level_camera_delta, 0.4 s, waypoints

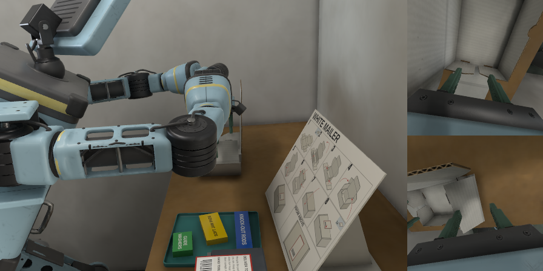R 0 382 970, 1 98 21, -9 21 -97, 65. L 29 416 1218, 1 100 1, -100 1 9, 60. Base. Camera 497, -3 33 94, 100 9 0

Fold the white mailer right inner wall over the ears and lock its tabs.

R505507523505501496501 L498517501500500502502 B500500500
